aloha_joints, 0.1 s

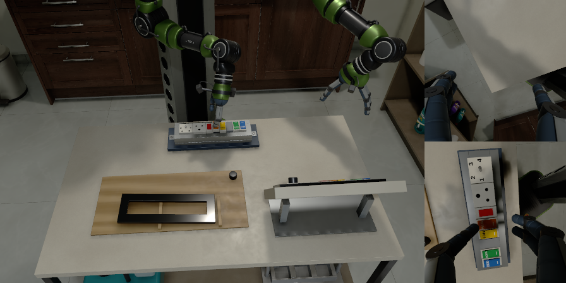R joints -17 -10 108 -32 -80 -135, 405 -191 903, -17 -11 -98, -85 52 9, 56, tips 0 -37 145, 12 36 147, -12 36 146. L joints -1 48 33 22 -114 35, 657 171 958, 0 0 -100, -86 -51 0, 126, tips 0 75 145, 12 -74 147, -12 -74 147. Torso joints 757. Base. Camera 1206 -717 1762, -59 37 -72, 55 83 -2
[-0.022, 0.835, 0.574, 0.380, -1.998, 0.608, 1.00, 0.000, 0.075, 0.145, 0.012, -0.074, 0.147, -0.012, -0.074, 0.147, -0.296, -0.183, 1.880, -0.561, -1.397, -2.350, 0.45, 0.000, -0.037, 0.145, 0.012, 0.036, 0.147, -0.012, 0.036, 0.146, 0.757, 0.000, 0.000, 0.000]

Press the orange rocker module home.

[-0.022, 0.835, 0.574, 0.380, -1.997, 0.608, 1.00, 0.000, 0.075, 0.145, 0.012, -0.074, 0.147, -0.012, -0.074, 0.147, -0.303, -0.194, 1.892, -0.505, -1.446, -2.364, 0.45, 0.000, -0.037, 0.145, 0.012, 0.036, 0.147, -0.012, 0.036, 0.146, 0.757, 0.000, 0.000, 0.000]
